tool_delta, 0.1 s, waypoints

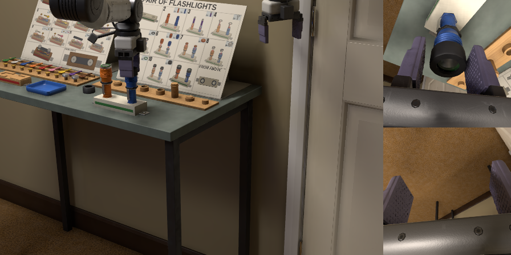R 250 402 1776, 3 100 1, 94 -3 35, 94. L -181 485 1726, 0 100 0, 20 1 98, 49. Base. Camera 609, 0 36 93, 100 1 0

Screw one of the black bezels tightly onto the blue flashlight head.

R499499500501501500500 L499501500500500504460 B500500500
